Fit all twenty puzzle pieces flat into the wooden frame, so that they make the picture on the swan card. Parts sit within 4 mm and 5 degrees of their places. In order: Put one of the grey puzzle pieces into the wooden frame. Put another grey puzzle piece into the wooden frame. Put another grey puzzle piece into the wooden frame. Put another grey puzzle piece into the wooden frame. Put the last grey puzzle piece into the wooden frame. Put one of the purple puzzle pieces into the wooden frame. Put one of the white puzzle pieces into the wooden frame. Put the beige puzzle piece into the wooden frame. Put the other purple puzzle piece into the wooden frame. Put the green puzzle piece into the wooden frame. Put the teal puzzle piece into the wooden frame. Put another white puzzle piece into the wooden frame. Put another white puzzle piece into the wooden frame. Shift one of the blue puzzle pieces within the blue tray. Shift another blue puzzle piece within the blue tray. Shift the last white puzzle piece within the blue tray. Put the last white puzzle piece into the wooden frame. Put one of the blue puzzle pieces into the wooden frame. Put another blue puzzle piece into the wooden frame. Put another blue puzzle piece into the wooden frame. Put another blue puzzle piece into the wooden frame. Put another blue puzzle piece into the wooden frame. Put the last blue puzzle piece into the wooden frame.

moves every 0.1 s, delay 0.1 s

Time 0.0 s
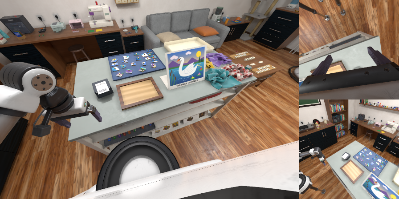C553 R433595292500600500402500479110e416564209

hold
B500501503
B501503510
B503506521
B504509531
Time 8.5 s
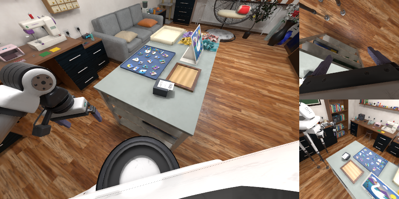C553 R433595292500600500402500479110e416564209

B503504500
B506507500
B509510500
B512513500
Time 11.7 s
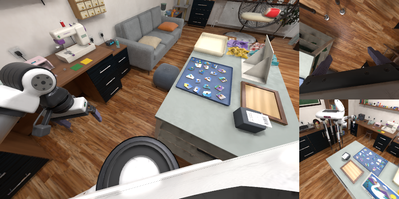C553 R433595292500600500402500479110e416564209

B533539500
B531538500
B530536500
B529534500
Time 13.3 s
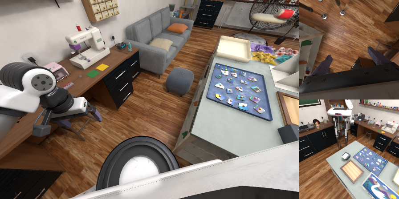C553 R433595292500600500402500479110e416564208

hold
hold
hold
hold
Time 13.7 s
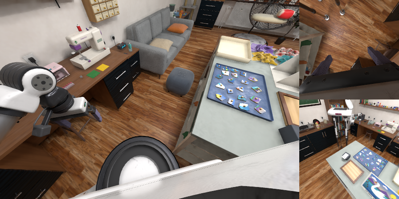C553 R433595292500600500402500479110e416564209

B501501498
B503504495
B506507490
B508510485
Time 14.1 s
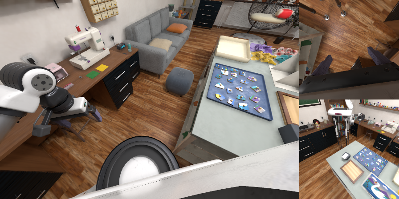C553 R433595292500600500402500479110e416564208

B511513480
B513515475
B516518471
B518521467
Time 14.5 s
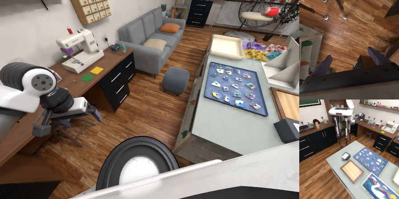C553 R433595292500600500402500479110e417564207

B520523463
B522525459
B525528456
B527530452
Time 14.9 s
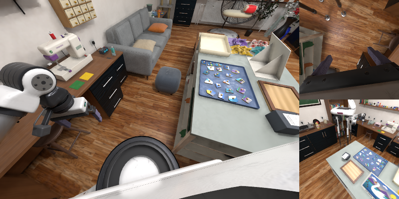C553 R433595292500600500402500479110e415564209

B529532448
B531533445
B532535442
B534537440
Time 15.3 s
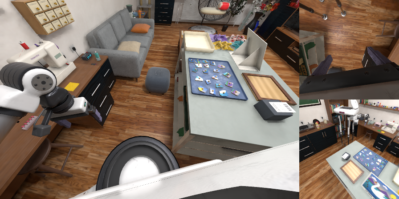C553 R433595292500600500402500479110e417564206

B535538438
B536539435
B538540433
B539541432
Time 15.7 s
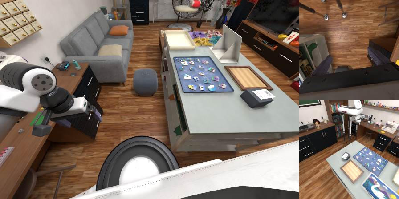C553 R433595292500600500402500479110e416564209

B539542431
B539543430
B540543430
B540543430
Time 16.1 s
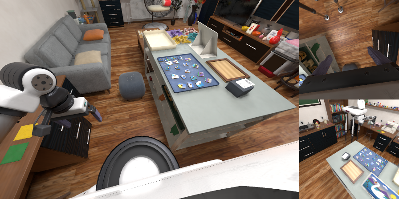C553 R433595293500600500402500479110e416564209

B540542430
B540542430
B539542430
B538542431
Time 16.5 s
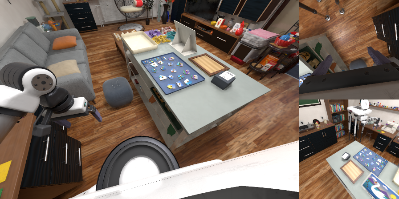C553 R433595292500600500402500479110e416564209

B538541433
B537539435
B536538437
B534537439
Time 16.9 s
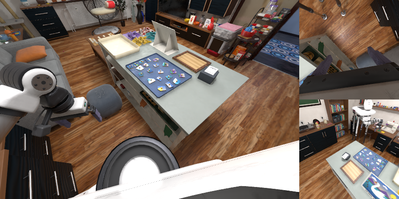C553 R433595292500600500402500479110e418564205

B532536442
B531534445
B530532447
B528530450
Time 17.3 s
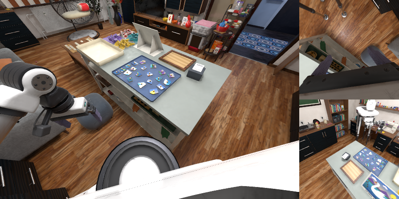C553 R433595292500600500402500479110e416564209

B525529454
B523526458
B521524462
B518521466
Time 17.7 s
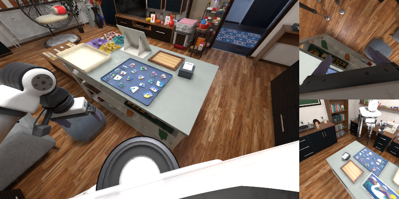C553 R433595292500600500402500479110e416564209

B516519470
B514516475
B511513479
B509510483
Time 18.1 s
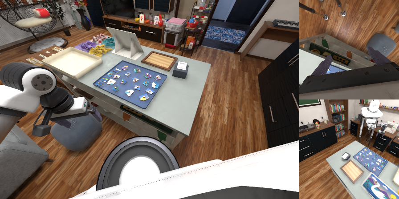C553 R433595292500600500402500479110e416564209

B506508488
B504505493
hold
B504504496
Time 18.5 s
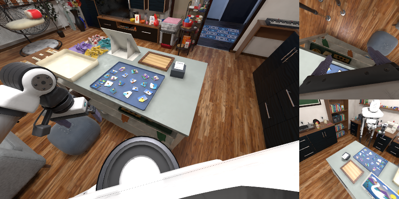C553 R433595292500600500402500479110e416564209

B509510490
B515518483
B521525477
B526530472
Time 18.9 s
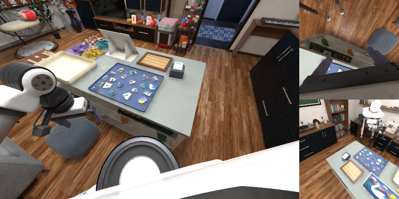C553 R433595292500600500402500479110e415564209

B530534468
B532536465
B534538463
B534538463
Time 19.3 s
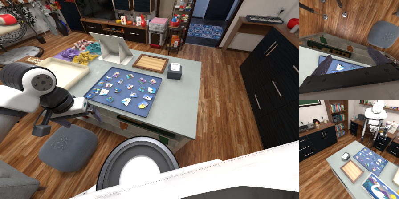C553 R433595292500600500402500479110e416564209

B533537464
B531535466
B528532469
B524527474
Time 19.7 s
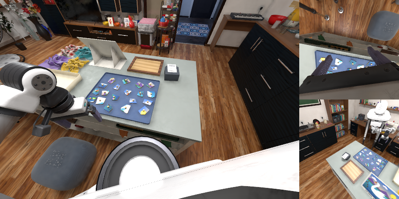C553 R433595292500600500402500479110e418564207

B519522479
B513516485
B507509492
hold
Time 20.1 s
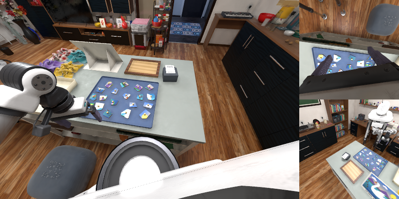C553 R433595292500600500402500479110e416564208

B501500500
B501500499
B502502497
B503504497
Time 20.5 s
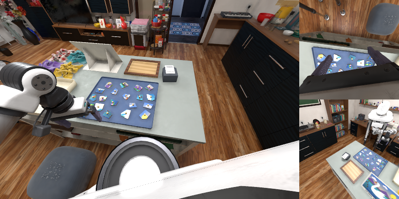C553 R433595292500600500402500479110e416564209

B503505497
B504505496
B504505495
B505505494
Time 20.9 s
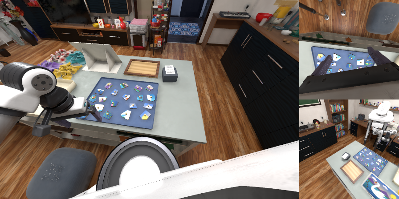C553 R433595292500600500402500479110e416564209

B505506494
B506507494
B506508493
B506508493
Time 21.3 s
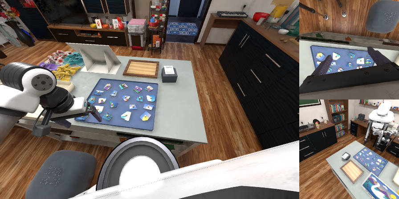C553 R433595292500600500402500479110e416564208

B507507493
B507507493
B507508492
B507509492
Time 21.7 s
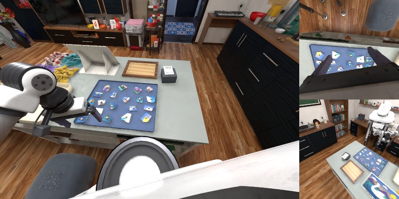C553 R433595292500600500402500479110e416564209

B507508492
B507508492
B506508493
B506508493
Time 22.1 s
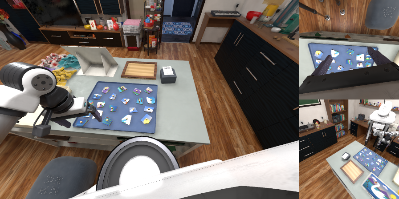C553 R433595292500600500402500479110e415564209

B506507493
B506506494
B505506494
B505506494
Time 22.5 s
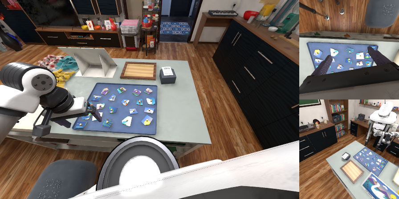C553 R433595292500600500402500479110e416564209

B504506495
B504505496
B503504497
B503503497
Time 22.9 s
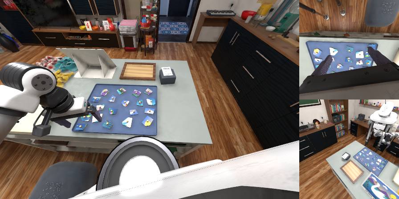C553 R433595292500600500402500479110e416564209

hold
B501501498
hold
hold
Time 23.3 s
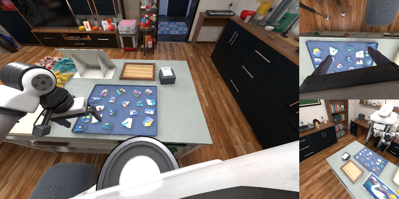C553 R433595292500600500402500479110e416564209

B501501500
hold
hold
B501501499
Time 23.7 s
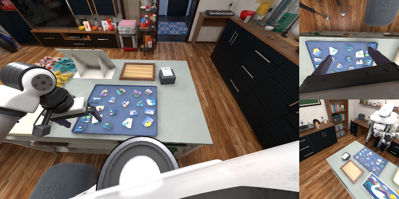C553 R433595292500600500402500479110e416564209

B501502498
B502502498
B502502498
B502502498
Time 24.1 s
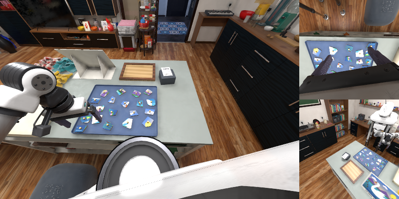C553 R433595292500600500402500479110e416564209

B502502498
B502503498
B502503497
B503503497
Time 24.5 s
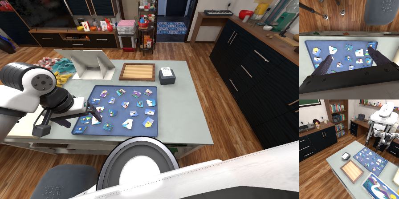C553 R433595292500600500402500479110e416564209

B503503497
B503504497
B503504496
B503504496
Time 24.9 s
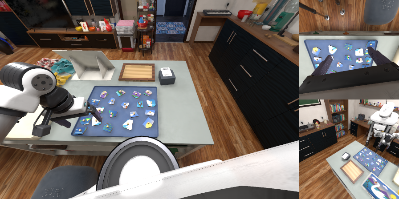C553 R433595292500600500402500479110e416564209

B503504496
B503504496
B503504496
B504504497
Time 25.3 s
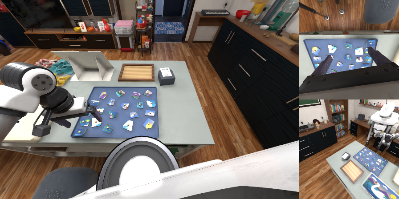C553 R433595292500600500402500479110e416564209

B504504497
B504504496
B503504496
B503504496
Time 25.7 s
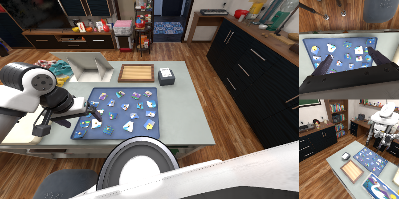C553 R433595292500600500402500479110e416564209

B503504496
B504504496
B504504496
B503504496
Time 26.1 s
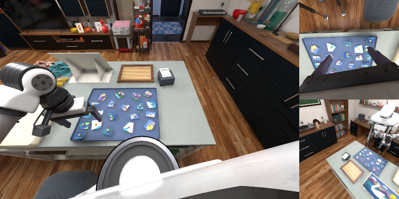C553 R433595292500600500402500479110e416564209

B503504497
B503503497
B503503497
B502503497
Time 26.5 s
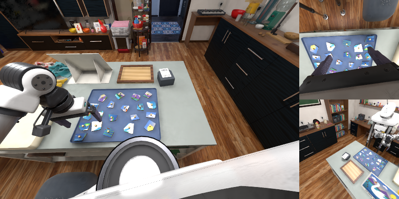C553 R433595292500600500402500479110e416564209

B502503497
B502503497
B503503498
B502502498
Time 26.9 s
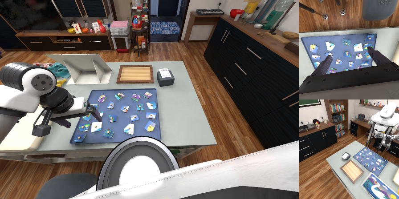C553 R433595292500600500402500479110e416564209

B502502498
B501502498
B501502498
hold
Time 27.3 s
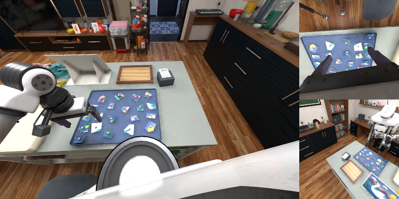C553 R433595292500600500402500479110e416564209

B501501499
hold
hold
hold
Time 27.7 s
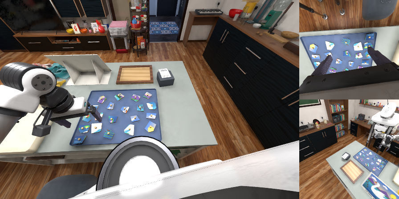C553 R433595292500600500402500479110e416564209

hold
R505500507e500487504
R512500514500500500496e499476510
R521500523500499500500e495473523
R529500531500497500482
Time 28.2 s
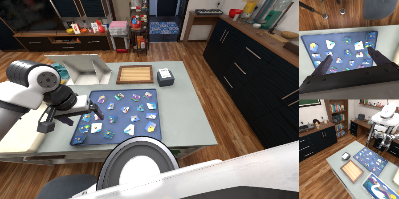C553 R435595295500600500402500478110e415559211

R537500536500494500500
R543500537501491500475
R548500534501489500500e498472554
R551500530500489499485e502474556
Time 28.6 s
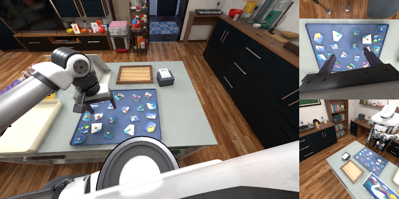C553 R453595312499600500405499468078e411545237

R553502527500489499500e500490562
R555505523501489499485e502500564
R555511518501489500500e506503563
R554518514500488500485e509506562
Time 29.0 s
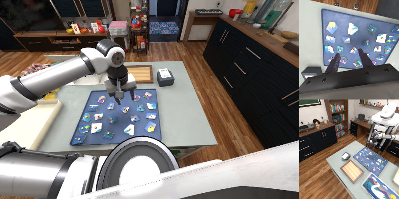C553 R474596322500600499411500454049e412542257

R549529510500488499500e513505555
R543539506501489499490e514504546
R532547503501491499500e514507538
R522551501500493499500e510513531
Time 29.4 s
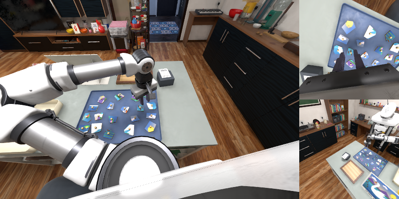C553 R497611327499600500421499438025e419544286

R513547500e506517523
R506540500501499500500
R502530500
R501520500
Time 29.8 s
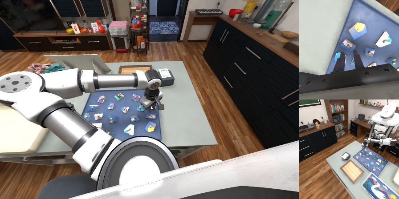C553 R502630328499600500425499434025e422550294

R500510500
hold
hold
hold
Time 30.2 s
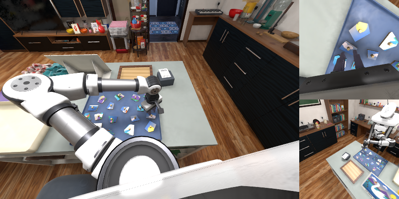C553 R502634328500600500424500435025e421552295

R500506502
R500513504
R501522503
R501528501
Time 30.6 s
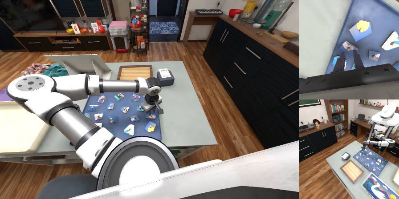C553 R502639329500600500424500434025e422554297

R500525501
R500517501500500500475
R500508500
hold
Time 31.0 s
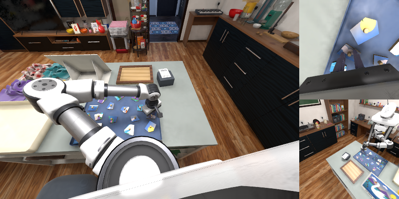C553 R502647329500600500424499435021e423559300

hold
R500500500
hold
R500499500
R500491500
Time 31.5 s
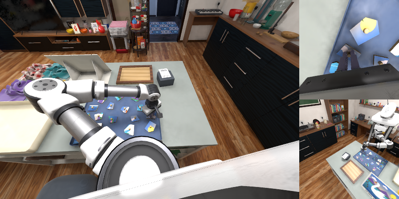C553 R502647329500600500424500434010e423559300

R499482503500498500500
R498477514500491500500
R497476527500483500500
R497483533500474500500
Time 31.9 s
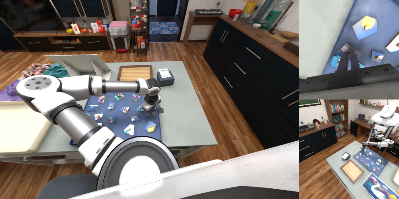C553 R501638335500600500434500425010e423554299

R497492533500466500500
R497497533500463499500
R497499533500462500500
R497500532500462500500
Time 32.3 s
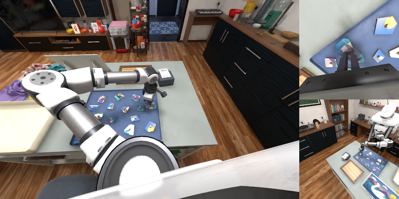C553 R500636348500600499475499403010e425553302

R497501532501463500500
R497500532501463500500
R497500532500462500500
R496500532500462500500
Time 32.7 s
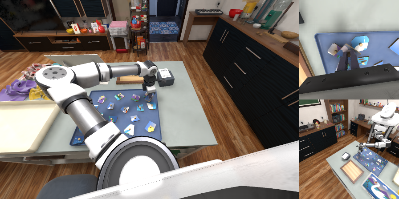C553 R498636364500600499539499408010e431554309

R496500532501463500500
R497500532501463500500
R497500532500462500500
R497500532500462500500
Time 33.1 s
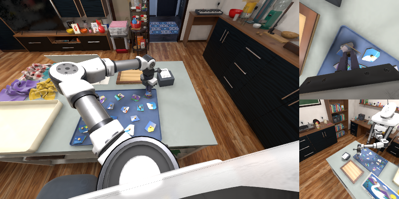C553 R496636378501600499583499444010e437554314

R497500532500463501500
R497500532500463501500
R497500532501462500500
R497500533501462500500
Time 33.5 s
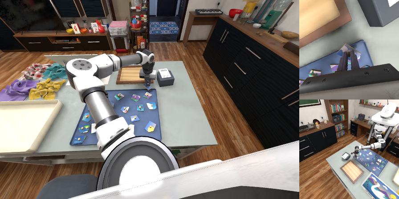C553 R495636392500600500600500498010e444556321

R497500532501463500500
R496500532500463501500
R496500533500463501500
R497500535501466500500
